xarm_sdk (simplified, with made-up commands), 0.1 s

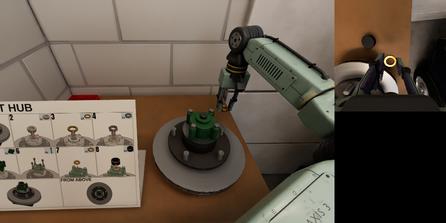R 736 -189 112, 0 0 -100, -1 -100 0, 30. Base. Camera 241 5 489, 76 5 -65, 7 -100 0
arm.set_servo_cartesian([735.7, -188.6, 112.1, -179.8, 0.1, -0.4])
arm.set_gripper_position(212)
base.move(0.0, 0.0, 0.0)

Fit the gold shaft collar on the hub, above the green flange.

arm.set_servo_cartesian([723.1, -179.4, 168.1, -179.8, 0.1, 8.1])
arm.set_gripper_position(119)
base.move(0.1, 0.2, 0.0)
